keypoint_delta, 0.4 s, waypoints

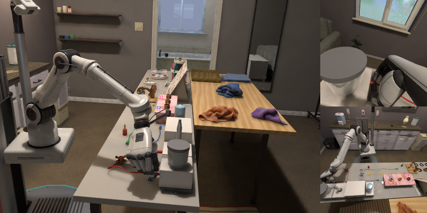R 9 626 939, 35 93 -9, -24 -1 -97, 0, tips 21 49 154, 26 77 157, 9 64 89, -15 61 79, -31 59 72. Base. Camera 672, 1 34 94, 100 -4 0

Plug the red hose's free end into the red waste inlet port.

R497501499499500496501500505t507516493i503485490m500500500r501500499l501499501 B500500500
